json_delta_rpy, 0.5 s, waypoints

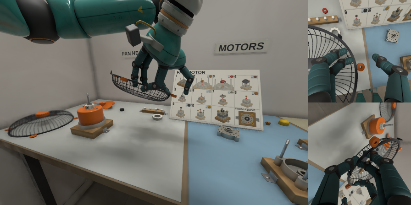R 431 210 220, 18 59 -79, 24 75 61, 0, tips 0 -9 143, 12 16 150, -12 -2 142. L 564 155 189, 37 -6 -93, -1 -100 6, 53, tips 0 39 145, 12 -37 146, -12 -23 145. Base. Head 28 17. Camera 190 44 258, 84 45 -29, 47 -88 0

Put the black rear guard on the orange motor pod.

{"right": {"position": {"x": -1.4, "y": 4.3, "z": 2.6}, "rotation": {"roll": 1.7, "pitch": -1.8, "yaw": 3.6}, "thumb": {"thumb_x": 0.0, "thumb_y": 36.1, "thumb_z": -24.8}, "index": {"index_x": 0.0, "index_y": -39.3, "index_z": -24.0}, "middle": {"middle_x": 0.0, "middle_y": -19.0, "middle_z": -13.1}}, "left": {"position": {"x": -1.7, "y": -4.2, "z": 1.9}, "rotation": {"roll": -1.2, "pitch": 0.0, "yaw": -0.4}, "grip": 0.31, "thumb": {"thumb_x": 0.0, "thumb_y": -0.1, "thumb_z": 0.2}, "index": {"index_x": 0.0, "index_y": 0.0, "index_z": 0.2}, "middle": {"middle_x": 0.0, "middle_y": 8.8, "middle_z": -2.3}}}
